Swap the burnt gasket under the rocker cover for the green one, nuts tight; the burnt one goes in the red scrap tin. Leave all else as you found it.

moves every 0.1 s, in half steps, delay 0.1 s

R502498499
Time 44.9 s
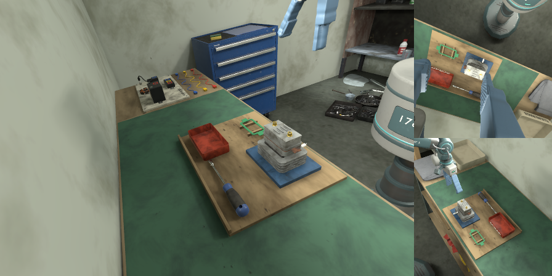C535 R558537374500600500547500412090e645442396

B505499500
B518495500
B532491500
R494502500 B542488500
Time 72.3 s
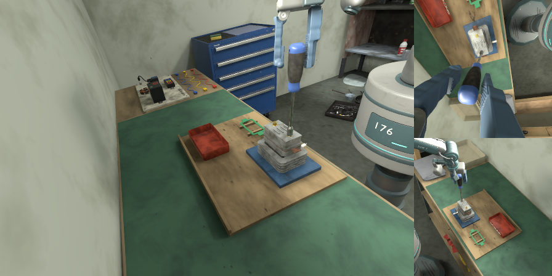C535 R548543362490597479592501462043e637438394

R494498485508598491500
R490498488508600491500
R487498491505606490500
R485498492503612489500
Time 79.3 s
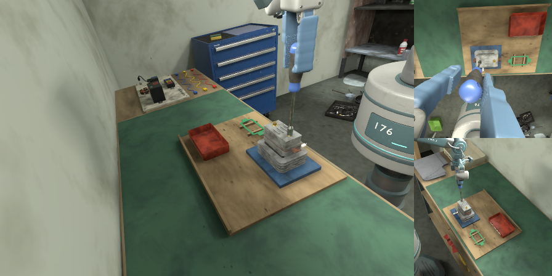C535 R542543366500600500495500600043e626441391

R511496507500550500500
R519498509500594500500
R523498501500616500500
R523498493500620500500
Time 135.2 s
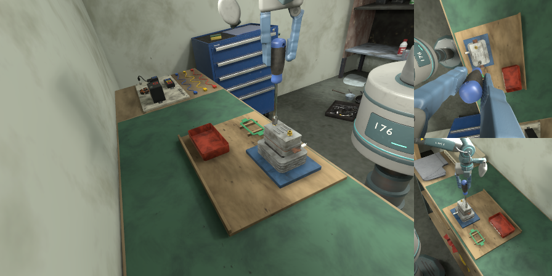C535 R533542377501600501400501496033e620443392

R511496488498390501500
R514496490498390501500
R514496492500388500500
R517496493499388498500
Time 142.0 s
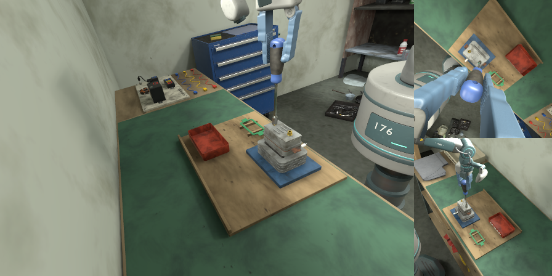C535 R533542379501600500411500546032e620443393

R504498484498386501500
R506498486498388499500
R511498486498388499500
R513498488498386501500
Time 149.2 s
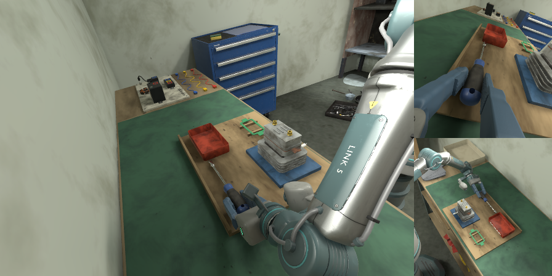C535 R505612337467549580593500538041e582520333

hold
hold
hold
hold
R501498504
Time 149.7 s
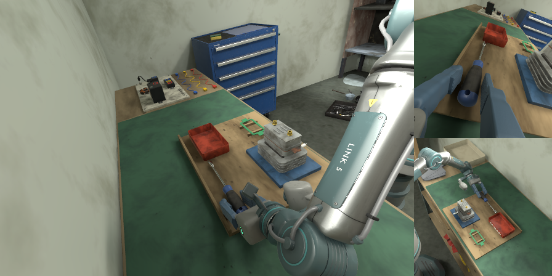C535 R505612337467550580592500538041e582519334

R500498506
hold
hold
hold
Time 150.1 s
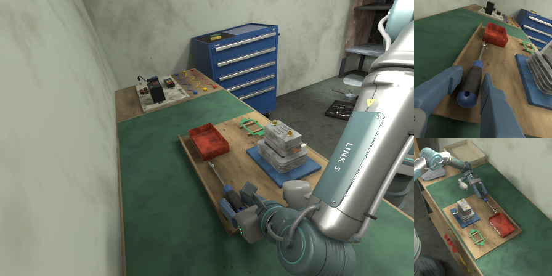C535 R505612338467550580592500538041e582519334

R505488503
R507476504
R507454504
R506436505500502500500
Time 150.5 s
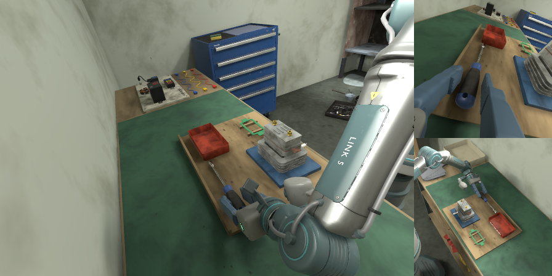C535 R506609338467550580592500538041e582517334

R508416506
R514406512499504498500
R522400518501506496500
R530402524503510495485
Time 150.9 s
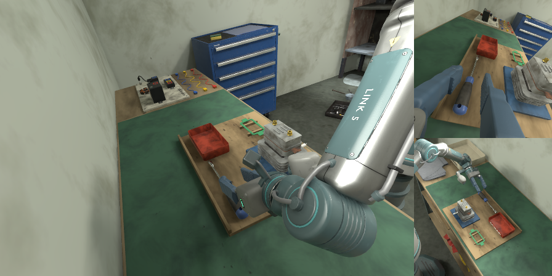C535 R508589340470551581593499536041e586499338

R551416537504516493500
R570436552503520489500
R583462563504522486500
R591482567508526485500
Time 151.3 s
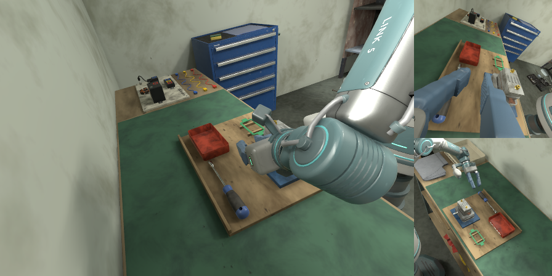C535 R522575350484551585597491524026e591485344

R593496566510526484500
R590502565510526484500
R580508558509522489500
R562514546508518491500
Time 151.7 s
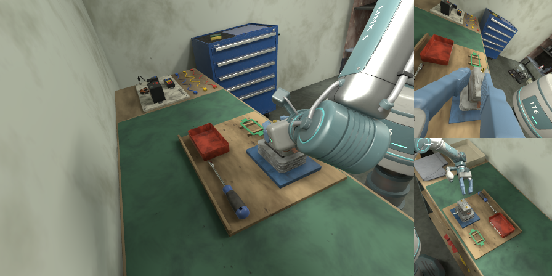C535 R538575362502546589598481508026e591481347

R535510527505512494500
hold
hold
hold
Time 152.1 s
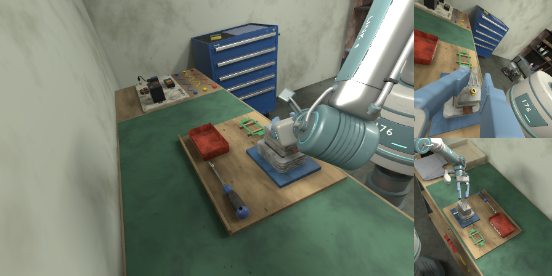C535 R544577367509543590598478501026e590480348

R502498501
hold
R502500501
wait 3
R500510506500498500486
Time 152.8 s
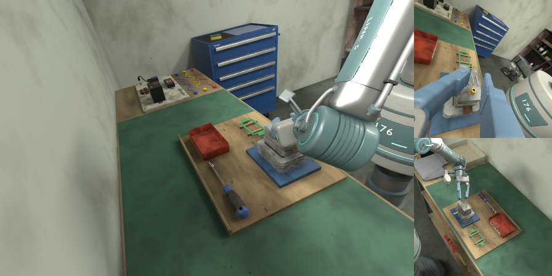C535 R544577367509543590598478501026e590481348

R499522511
R500524508
R501518504
R501510502
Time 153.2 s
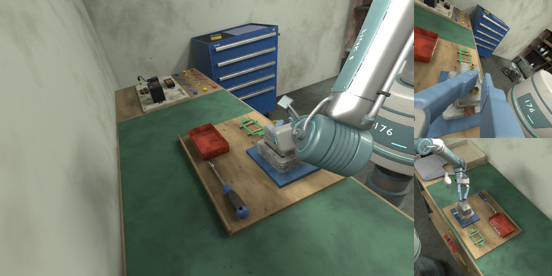C535 R544582368508543590598478501012e589483348

R501504502
R502502501
hold
hold
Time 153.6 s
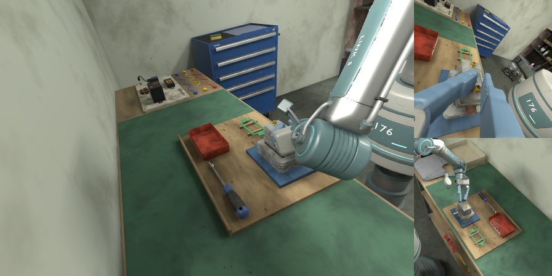C535 R544583368508543590598478502012e588484347

R501498502500500500495
hold
hold
hold
R502498501499500498496
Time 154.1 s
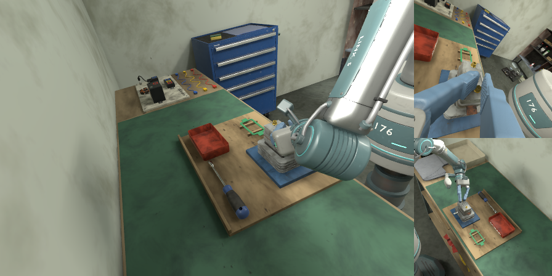C535 R544583368508543590598478502009e588484347

hold
hold
hold
R500498500500484500500
R496498501500466500500
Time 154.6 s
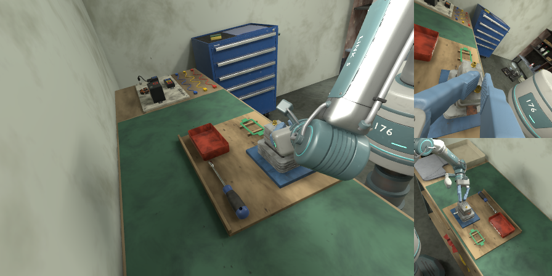C535 R543583368508543590597477503009e589483347

R494498500500454500500
R494498500499450498500
R492498500499448498500
R493496498500452500500
